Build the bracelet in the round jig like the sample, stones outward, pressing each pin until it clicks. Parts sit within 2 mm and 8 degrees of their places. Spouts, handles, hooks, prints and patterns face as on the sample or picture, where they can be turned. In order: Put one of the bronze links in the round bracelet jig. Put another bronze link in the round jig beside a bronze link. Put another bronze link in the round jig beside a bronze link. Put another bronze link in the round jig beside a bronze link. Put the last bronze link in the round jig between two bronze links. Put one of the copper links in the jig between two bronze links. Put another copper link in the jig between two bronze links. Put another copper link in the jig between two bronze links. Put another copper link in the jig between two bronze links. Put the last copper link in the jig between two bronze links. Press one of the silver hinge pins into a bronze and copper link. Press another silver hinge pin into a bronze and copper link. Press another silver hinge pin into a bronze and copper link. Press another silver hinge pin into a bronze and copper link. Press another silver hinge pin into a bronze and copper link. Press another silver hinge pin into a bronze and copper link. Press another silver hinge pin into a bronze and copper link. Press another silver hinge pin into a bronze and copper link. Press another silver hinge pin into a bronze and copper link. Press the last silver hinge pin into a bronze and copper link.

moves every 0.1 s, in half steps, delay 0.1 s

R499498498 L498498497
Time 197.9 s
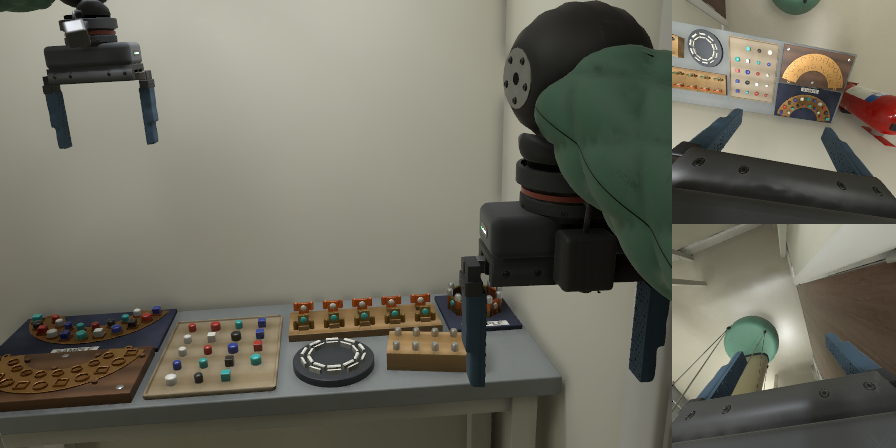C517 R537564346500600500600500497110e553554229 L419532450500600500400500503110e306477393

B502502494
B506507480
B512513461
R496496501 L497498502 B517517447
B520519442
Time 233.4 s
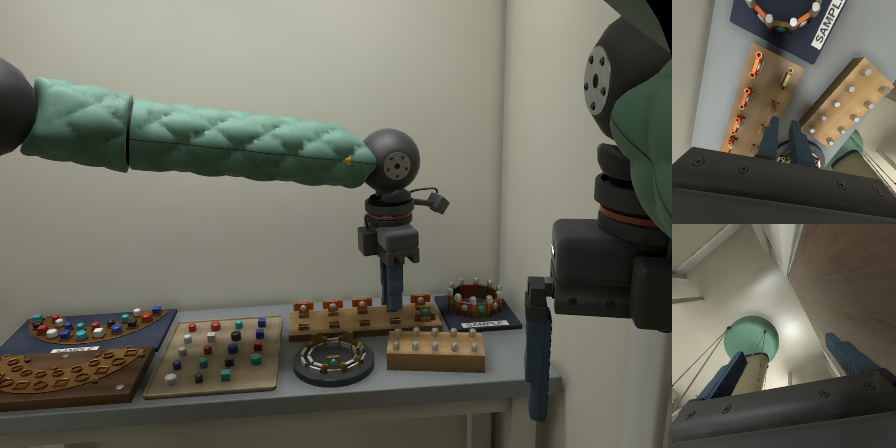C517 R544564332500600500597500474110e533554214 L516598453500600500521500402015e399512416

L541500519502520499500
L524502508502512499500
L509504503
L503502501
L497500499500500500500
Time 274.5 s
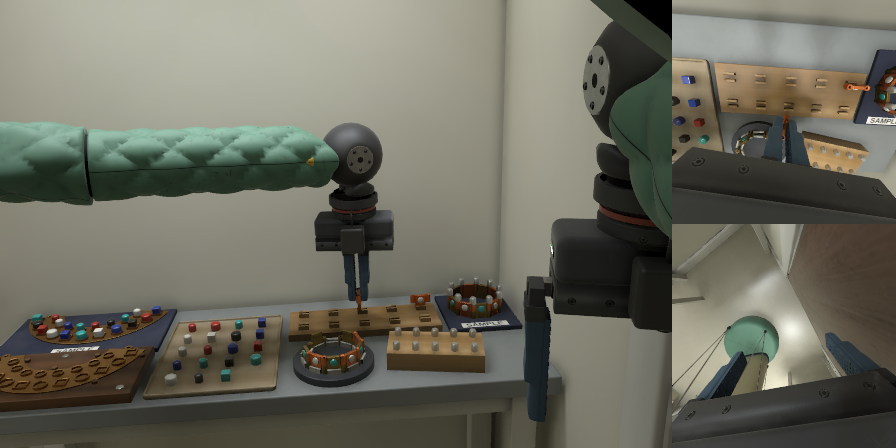C517 R544564332500600500597500474110e533554214 L500596453500600501595500469006e381524411

L470498469498608501500
L471496471500604500500
L471496471500602500500
L475496476500590500500
L478500481498574501500
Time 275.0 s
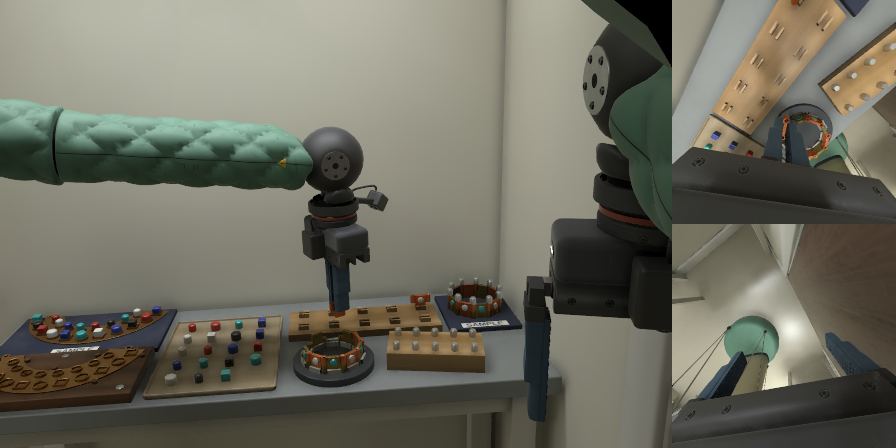C517 R544564332500600500597500474110e533554214 L493596446500600501533501406006e372516418

L484504487498554501500
L491508489499534498500
L494506494499516498500
L496502498500506500500
hold
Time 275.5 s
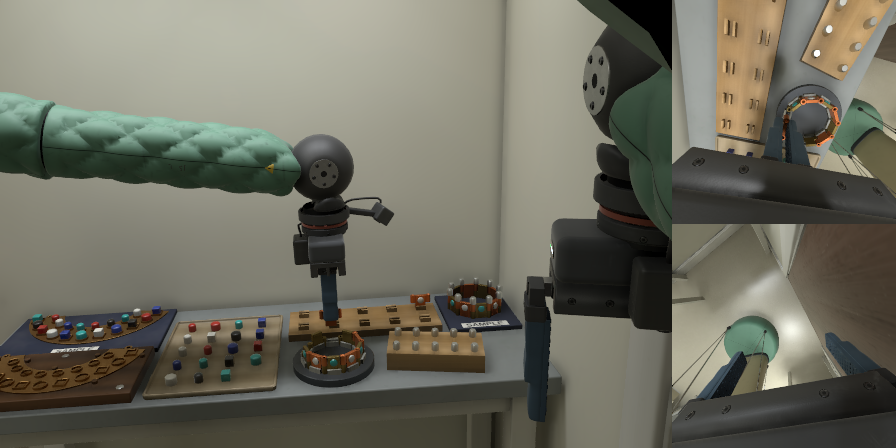C517 R544564332500600500597500474110e533554214 L491598444500600500505500400006e370514419

hold
hold
L496498498
hold
hold
L499496498
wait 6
L497502499
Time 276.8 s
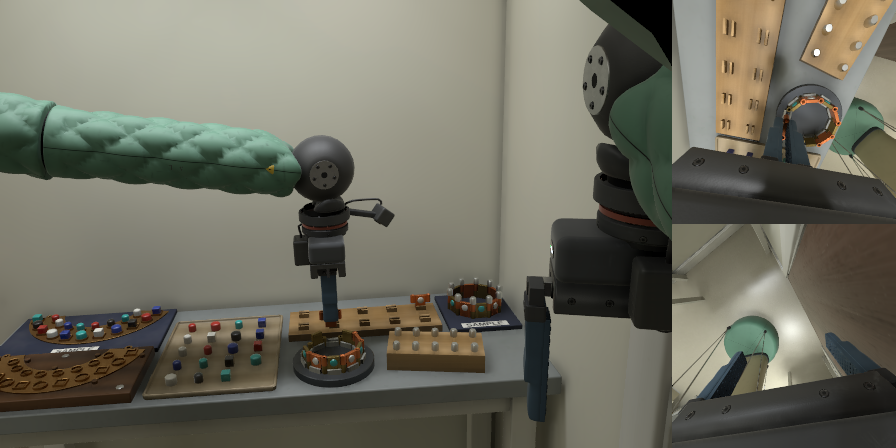C517 R544564332500600500597500474110e533554214 L491598443500600500504500400006e370514419

L497508499
L499514498
L499516498
L498514497
L498508497e509512492
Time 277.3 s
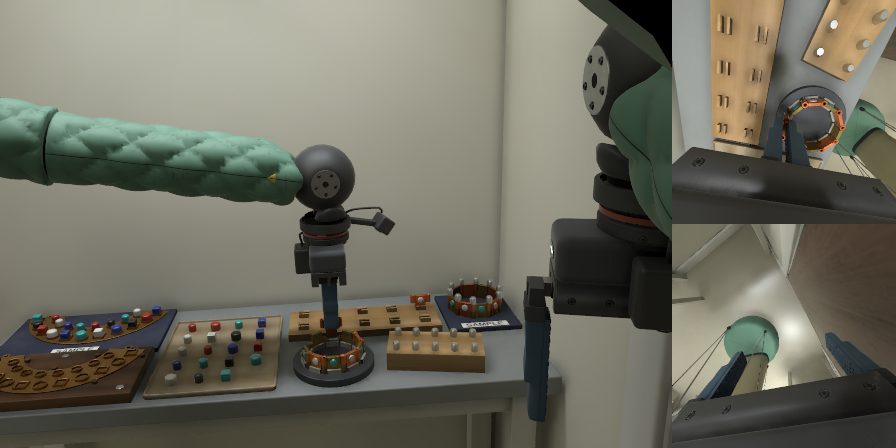C517 R544564332500600500597500474110e533554214 L491601444500600500505500400006e371516418

L498502494
L497498492
L498496494
L498500497
L498506497
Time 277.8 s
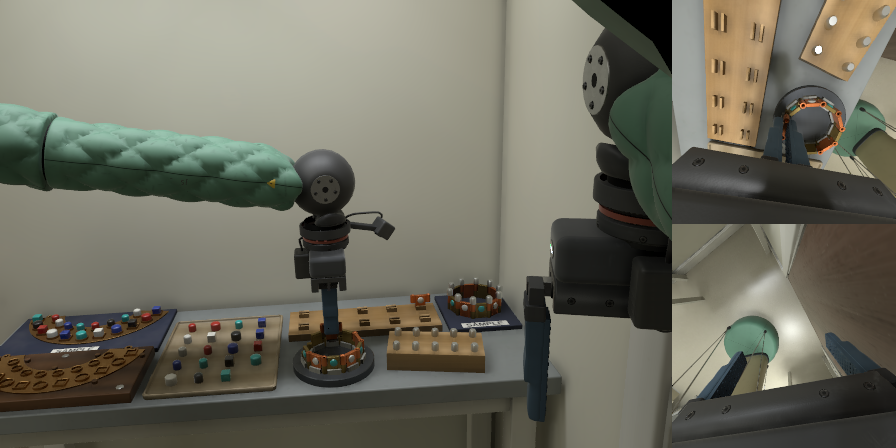C517 R544564332500600500597500474110e533554214 L491602443500600500504500400006e371517417

L499510498
L499506498
L499502498
hold
L497498499
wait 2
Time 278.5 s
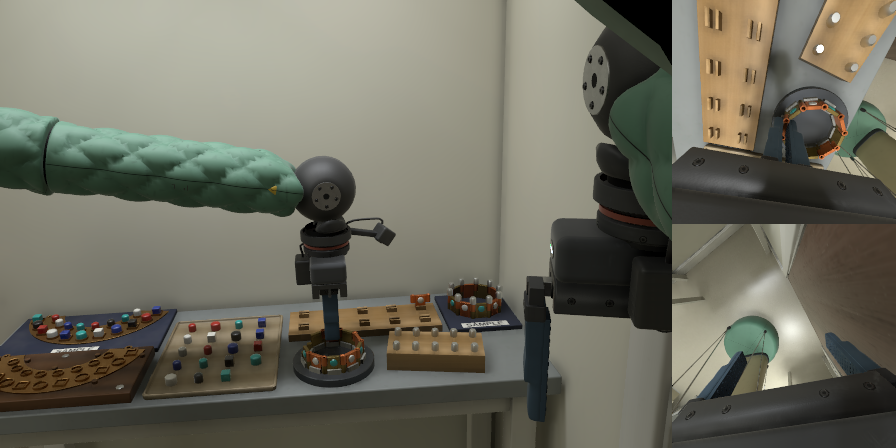C517 R544564332500600500597500474110e533554214 L491605442500600500504500400006e371518417

L497498499500502500510
hold
hold
hold
hold
hold
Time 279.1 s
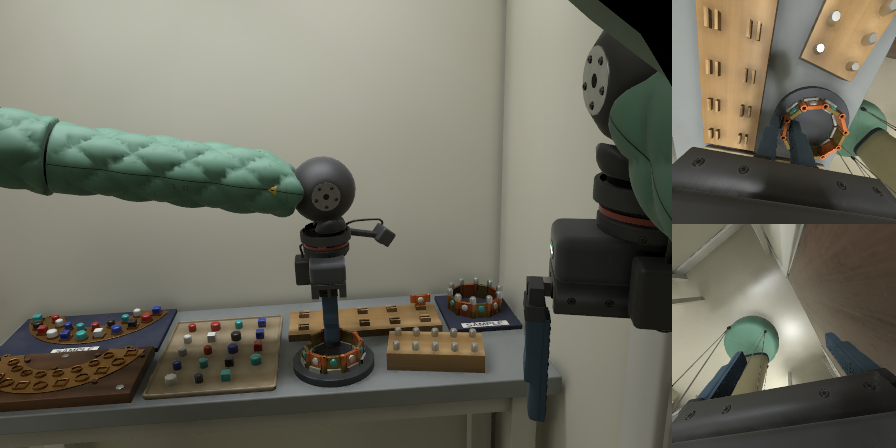C517 R544564332500600500597500474110e533554214 L491605443500600500504500400016e371518417

hold
hold
hold
hold
L499488498
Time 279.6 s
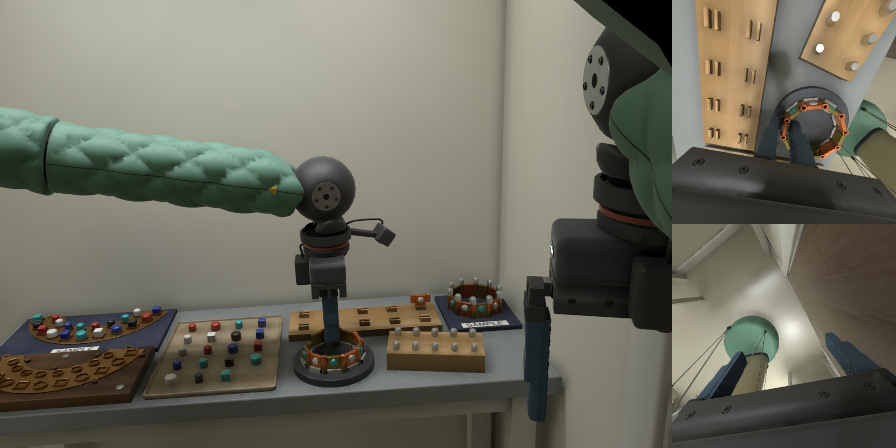C517 R544564332500600500597500474110e533554214 L491605443500600500504500400016e371518417

L500478500
L508468505
L519464514
L540472529
L562486543500498500500
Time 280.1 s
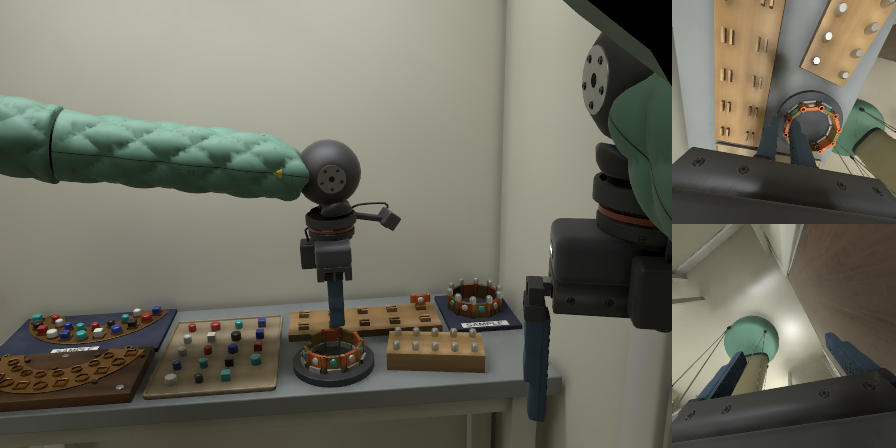C517 R544564332500600500597500474110e533554214 L494599445500600500504500400016e373516418

L578494554
L584494560
L581496559
L578494557
L568494549
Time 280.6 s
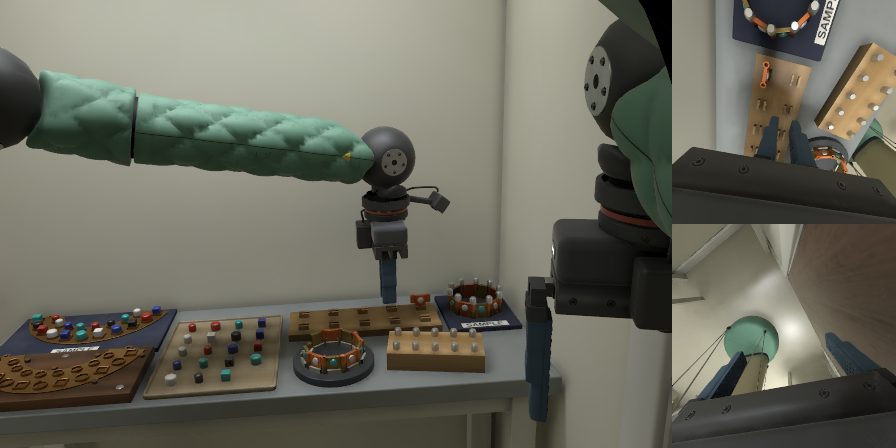C517 R544564332500600500597500474110e533554214 L515598460500600499505499400016e397511417

L551498538
L536502526
L520504516
L507504507
hold
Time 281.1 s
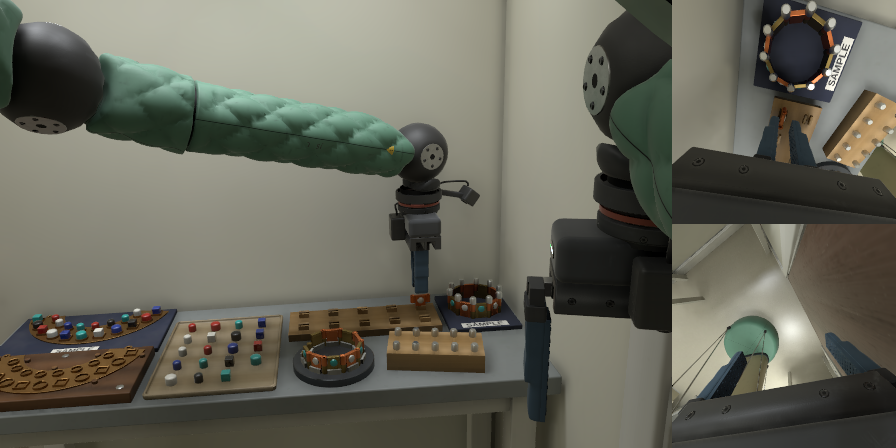C517 R544564332500600500597500474110e533554214 L526599468500600500505500400016e418507412

hold
hold
hold
hold
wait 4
L496502498
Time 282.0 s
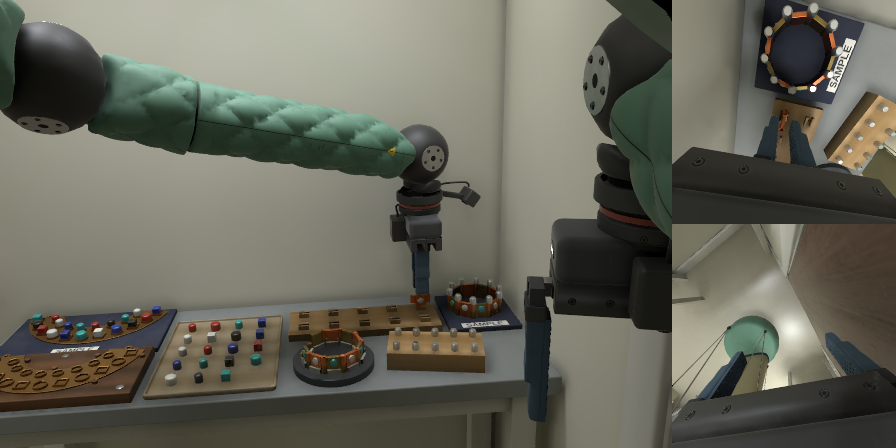C517 R544564332500600500597500474110e533554214 L527600468500600500504500400016e419507412

L498508497
L498516497
L498518497
L496514498
L494506499
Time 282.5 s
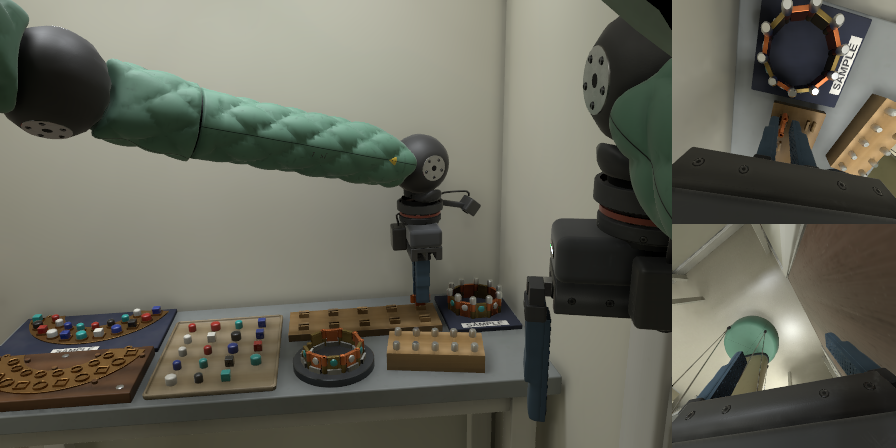C517 R544564332500600500597500474110e533554214 L527604468500600500504500400016e421508410

L496500498
hold
L498496497500498500490
hold
hold
hold
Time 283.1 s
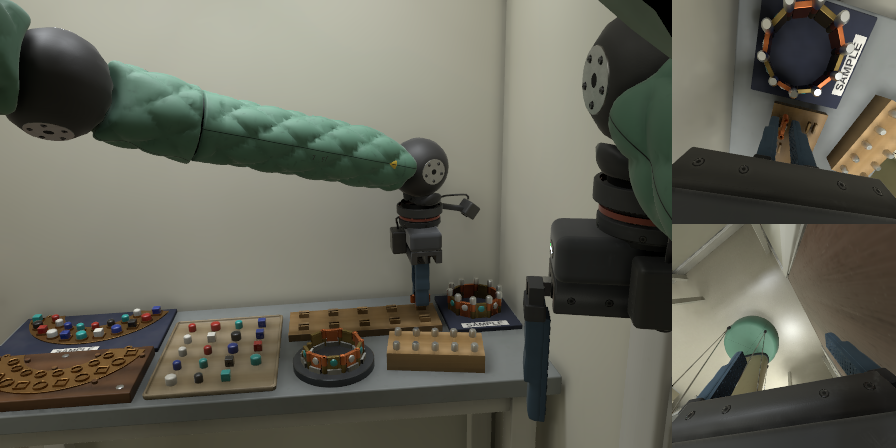C517 R544564332500600500597500474110e533554214 L527605468500600500505500400006e421508410

hold
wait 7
L496486498
L495474496502502499500
L491460494502508499500
L481454489500518500500
